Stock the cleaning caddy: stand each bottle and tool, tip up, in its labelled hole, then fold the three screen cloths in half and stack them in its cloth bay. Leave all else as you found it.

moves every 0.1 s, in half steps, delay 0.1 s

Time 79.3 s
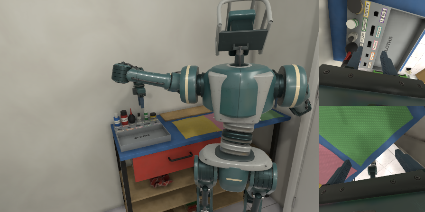C522 R668649590500600500597500474110e680622521 L466629574500600500532500405041e453557501

L570498493
L549498494
L532498495
L517500498
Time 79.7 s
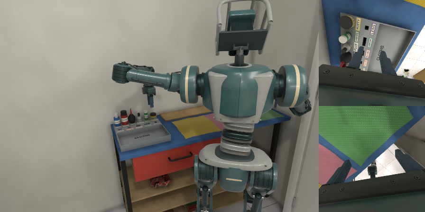C522 R668649590500600500597500474110e680622521 L479628572499600500532500405041e453558503

hold
hold
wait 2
L502500501 B500500502
L503500505 B500500503
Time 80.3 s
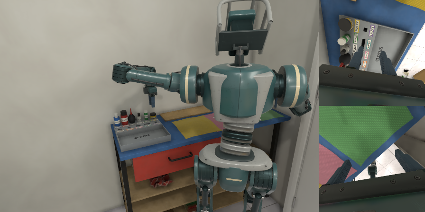C522 R668649590500600500597500474110e680622521 L481628572500600500532500405041e453558504

L505500507500502500500 B500499505
L506500508 B500499506
L507500511500504500500 B501499508
L508500512500504500500 B501499509
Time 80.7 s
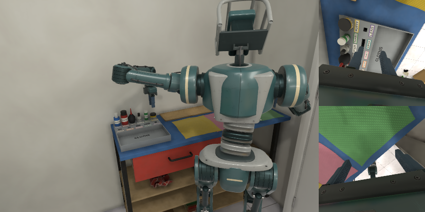C522 R667649591500600500597500475110e680622522 L481628572500600500532500405041e452559504

L511500514500504500500 B501498510
L513500516500504500500 B500498512
L513500519500506500500 B500498513
L515500520500506500500 B501498515
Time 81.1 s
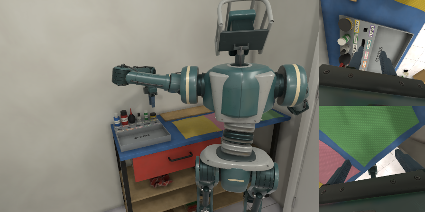C522 R664649594500600500598500478110e679622526 L481628572500600500532500405041e452561504

L516500521500506500500 B501498516
L519500524500506500500 B501498517
L519500524500508500500 B501497518
L520500526500508500500 B501497519
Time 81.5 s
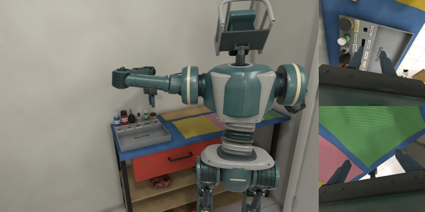C522 R659649598500600500598500483110e678622530 L481628572500600500532500405041e451565504

L521500528500508500500 B501497520
L521500528500508500500 B501497521
L521500528500510500500 B501497522
L524500530500510500500 B501497523
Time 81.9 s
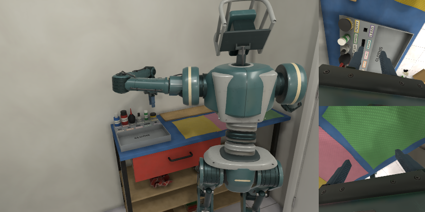C522 R653649603500600500599500488110e676622536 L481628572500600500532500405041e451571503

L525500533501510498500 B501497523
L525500533501508498500 B502497524
L526500531500510500500 B502497524
L525500533502510501500 B501496525
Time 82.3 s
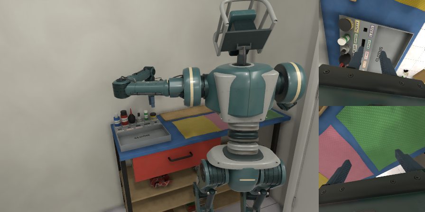C522 R646649608500600500600500495110e673622543 L480628572501600500532500405041e451577503

L526500534500510500500 B501496525
L526500531500510500500 B501496525
L526502534500510500500 B501497525
L526500534500510500500 B501497525
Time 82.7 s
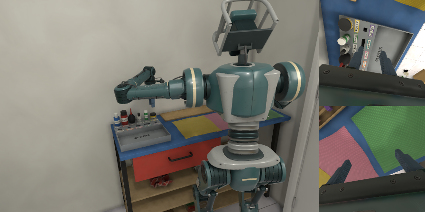C522 R638649612500600500600500503110e669622549 L480628572500600500532500405041e453584503

L527500533500510500500 B502496525
L525500533502510501500 B502496525
L525500533500508500500 B501497525
L524500530500508500500 B501497524
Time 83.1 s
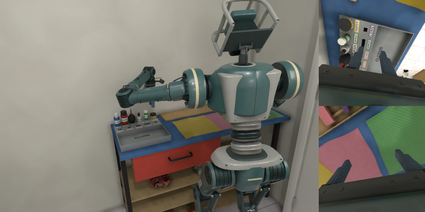C522 R629649616500600500599500510110e665622556 L480628572500600500532500405041e455589503

L524500530500510500500 B501497523
L524500530500510500500 B502496523
L524500530500508500500 B501497522
L521500528500508500500 B501497522
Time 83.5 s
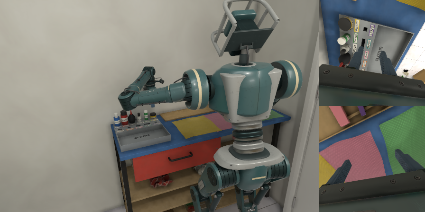C522 R621649620500600500599500517110e661622562 L480628572500600500532500405041e457592503

L520500526500508500500 B501497521
L520500526502508501500 B501497520
L520500526502508501500 B501497518
L518500522500508500500 B501498517
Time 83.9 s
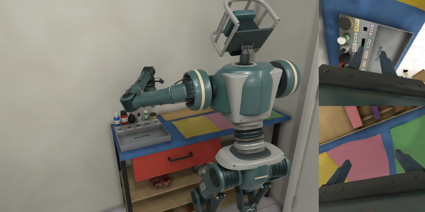C522 R613649622500600500597500523110e657622567 L480628572500600500532500405041e460594502

L516500521500506500500e506498521 B501498516
L516500521500506500500 B501498515
L513500519500506500500 B501498514
L515500517 B501498513
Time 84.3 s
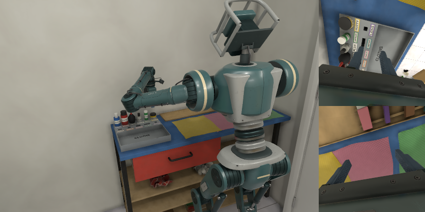C522 R607649624500600500596500528110e653622571 L480628572500600500532500405041e461594502

L511500514500504500500 B500498511
L510500513 B500499510
L507500511500504500500 B500499508
L505500509 B501499507
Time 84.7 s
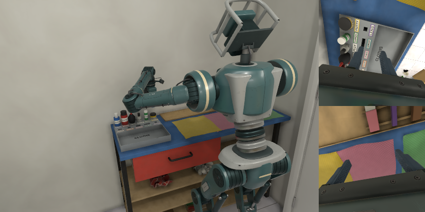C522 R603649624500600500595500531110e651622573 L480628571500600500533500405041e462595502

L505500507500502500500 B501499505
L505500504 B500499504
L502500501
hold
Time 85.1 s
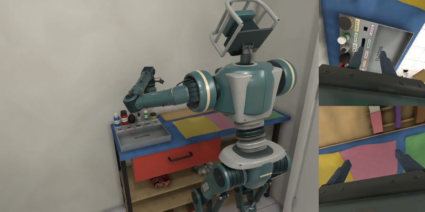C522 R600649625500600500594500533110e650622575 L480628571500600500533500405041e463595501

hold
hold
hold
R505502507503500500495
R510504513506500502483e519494502
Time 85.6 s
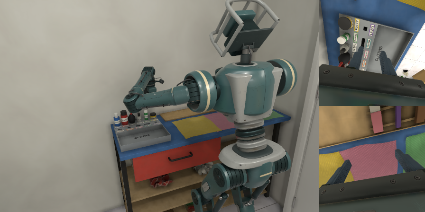C522 R600649625500600500594500533110e650622575 L480628571500600500533500406041e463595501

R516508521509500505500e533488504
R521510528512500504481e537486502
R525514533515500504500e535492498
R528516538516500505479
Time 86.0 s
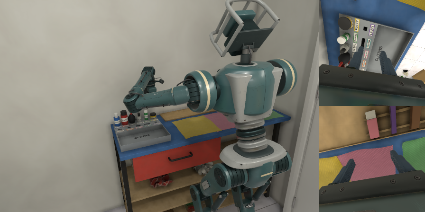C522 R604651629498600506594500533084e655620575 L480628571500600500533500406041e463595501

R530516540518502507500
R531514541519502505479
R530514540519500505500
R528516541518500507479
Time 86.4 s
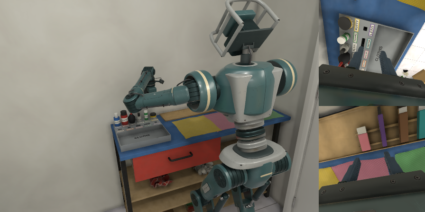C522 R610654637494598519595500532054e662621573 L480628571500600500533500406041e463595501

R527526543516500505500
R526538541515502504500
R513548531510500503500
R502550520
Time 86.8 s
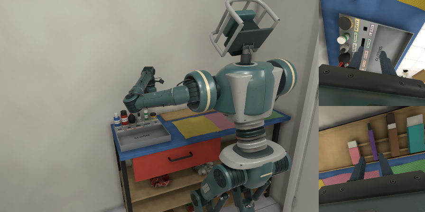C522 R615659646490595530595500532033e665622571 L480628571500600500533500406041e463595501

R497540510
R498528506
R500514503
hold
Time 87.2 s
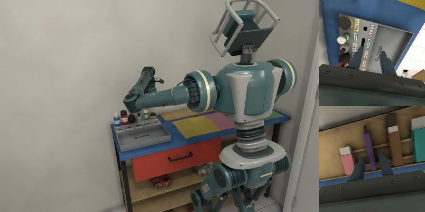C522 R615668649489594532595500532033e664624570 L480628571500600500533500406041e463595501

R500500500
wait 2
R499498502
R499498502500500500496
hold
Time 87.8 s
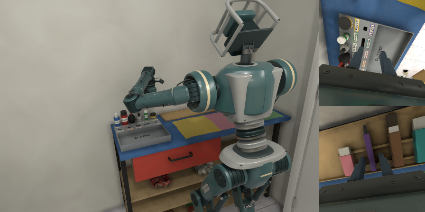C522 R615668650489594532595500532033e664624570 L480628571500600500533500406041e463595501

R500500500500500500496
R500500500500500500496
R500500500500500500496
R500500500500500500496
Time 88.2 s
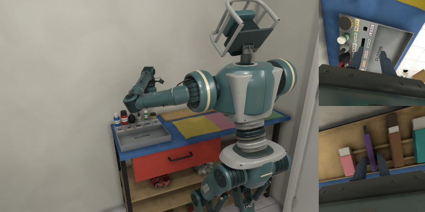C522 R615668650489594532595500532023e663624570 L480628571500600500533500406041e463595501

R500500500500500500496
R500500500500500500496
R500500500500500500496
R500500500500500500496
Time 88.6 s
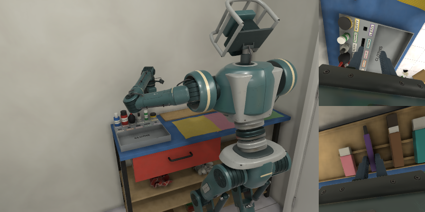C522 R615668650489594532595500532015e663624570 L480628571500600500533500406041e463595501

R500500500500500500496
R500500500500500500496
hold
hold
R500500500500500500497
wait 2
R501486498 L504500501498496499500
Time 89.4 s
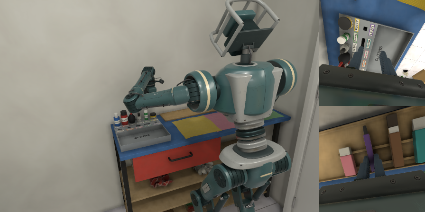C522 R615668650489594532595500532012e663624570 L480628571500600500533500406041e463595501

R501470496 L509498502497492497500e499492502
R496452489503498503500 L513498503497488495500e499484507
R488442483503496505500 L515498504495486493500e500480510
R475450474507488511500 L519496505495482491500e500480510
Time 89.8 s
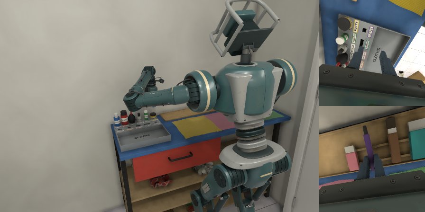C522 R615661648488593533594501533012e665623570 L482628572503600498539497408041e463593502

R458464469511480514500 L523496506493478489500e503486515
R453476466513476516500 L525496507492478491500e504490514
R451478468512476517500 L525496507492478491500e504490514
R450480467512476517500 L523496506493478489500e504494511
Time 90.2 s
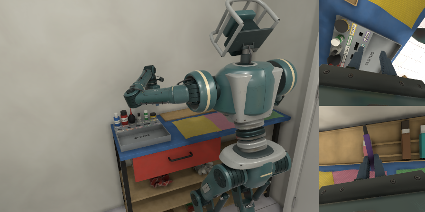C522 R606653641473589538588507546012e669625567 L487627573510599494552489415041e464590505

R451480465512476517500 L523496506493476489500e506500512
R451480465512476517500 L525496507493478489500
R450482467513476519500 L525496507492478491500
R450480467515478517500 L523496506492478491500
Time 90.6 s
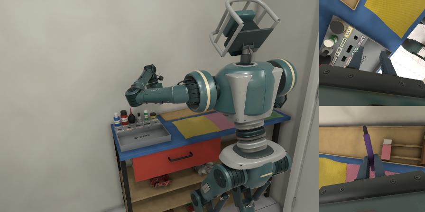C522 R596649634456581539577513562012e672627563 L492626575519598491564481426041e465589508

R449480464512478517500 L523496506493478489500
R448480463512476517500 L525496507493478489500
R446484461512476517500 L524496509493478489497
R443484459515476517500 L524496509492478491497
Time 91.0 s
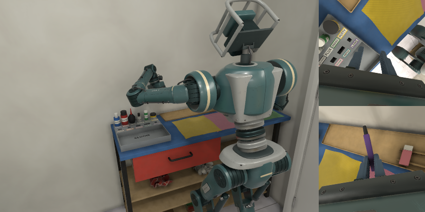C522 R585645626439570537564515575012e673630560 L497626576528595490574472439041e466591510

R440486456513476519500 L525496507492478491500
R437486454512476517500 L525496507493478489500
R434488451512476517500 L522496508493476489500
R431490449513476516500 L522496508493476489500
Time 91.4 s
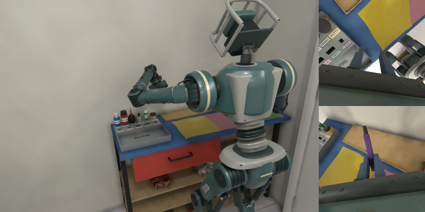C522 R572642617425558531548515587012e671634557 L502625578537592490580463453038e467592512

R426494445513476516500 L525496507493478489500
R422498444512478517500 L525496510492478491500
R420500443512478517500 L524494509492478491500
R419500441512478517500 L524494509493478489500
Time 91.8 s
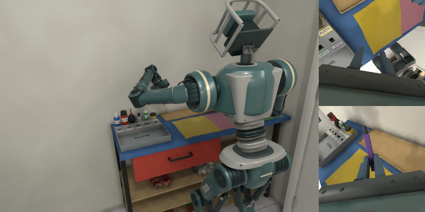C522 R556641605414546522531511595012e665638554 L507624580545589492584455470038e468593513

R420500440511478514500 L524496509493478489500
R422502441511480514500 L524496509493478489500
R422500444511480514500 L522494508492478491500
R431500449510482513500 L519494508494480492500
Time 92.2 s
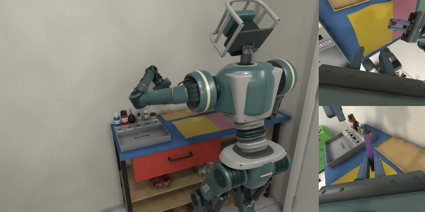C522 R539641592407534512515505599012e656642553 L512623582553585495584447486038e469595513

R445500457508484512500 L518496507495484493500
R460502470505488509500 L513498506497488495500e498500496
R474500481503492505500 L507500504498492496500e497496497
R488498490
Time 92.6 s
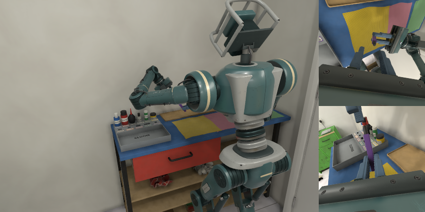C522 R528641584404526504504500600012e649643552 L515622583557582498582443497038e469595513

L500500500
hold
hold
L504506501
L510514500
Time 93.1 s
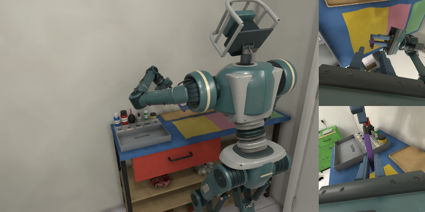C522 R527641583404526503503500600012e648643552 L516622583557582499582443498038e469595513

L516524503500498503500
L520530504500498503497
L526538500
L528542500500500500497
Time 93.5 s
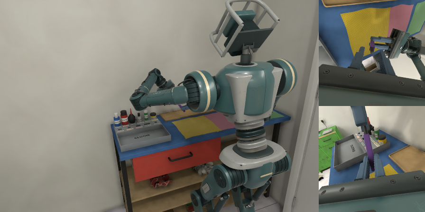C522 R527641583404526503503500600012e648643552 L519627584556583499583444499035e469597513

L526538500
L523532501
L516522500
L511514499
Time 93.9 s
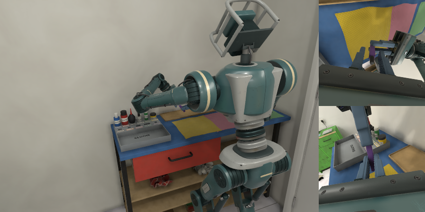C522 R527641583404526503503500600012e648643552 L525635584556583499583444499034e471601514

L506506499
hold
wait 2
L500500500500500500496
hold
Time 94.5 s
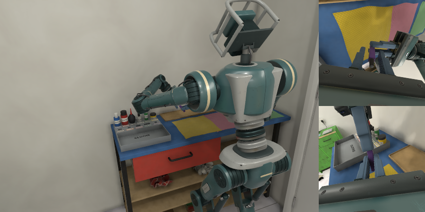C522 R527641583404526503503500600012e648643552 L526636584556583499583444499034e471602514

L500500500500500500496
hold
L500500500500500500496
hold
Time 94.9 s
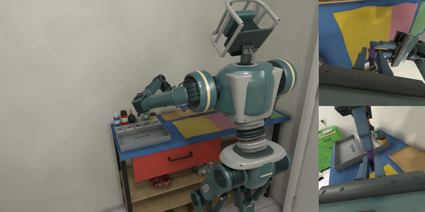C522 R527641583404526503503500600012e648643552 L526636584556583499583444499026e471602514

L500500500500500500496
hold
L500500500500500500496
hold
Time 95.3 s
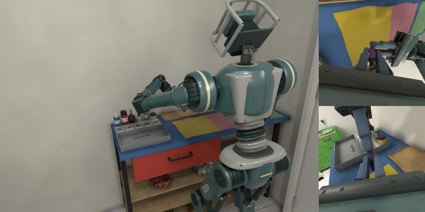C522 R527641583404526503503500600012e648643552 L526636584556583499583444499018e471602514

L500500500500500500496
hold
hold
hold
R500502500500500500519 L500500500502500501497
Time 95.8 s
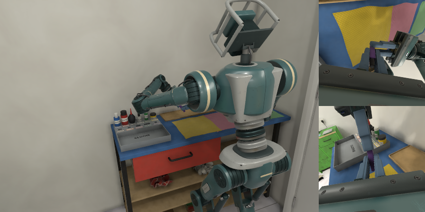C522 R527641583404526503503500600012e648643552 L526636584556583499583444499013e472602514

L500500500502500501497
L500500500500500500497
L500500500500500500497
L500500500500500500497
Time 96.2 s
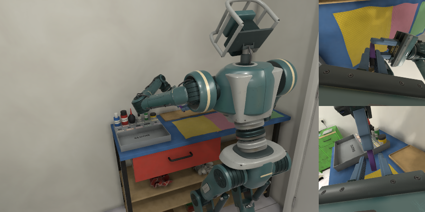C522 R527641583403526503503500600031e648643552 L526636584556583500583444498013e471602513

L500500500500500500497
L500500500500500500497
L500498500500500500497
L500498500500500500497
L500500500500500500497
L500500500500500500497
R507498498 L497496500500500500497
